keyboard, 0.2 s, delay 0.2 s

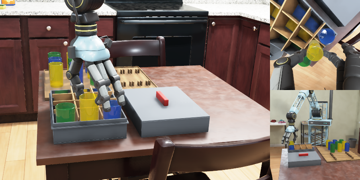R -120 357 957, 4 100 -1, 78 -4 -62, 50, tips 0 -38 175, 30 95 177, 0 35 178, -30 95 176. Camera 1247, 1 33 94, 100 -3 0

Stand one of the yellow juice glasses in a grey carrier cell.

> f6 x15
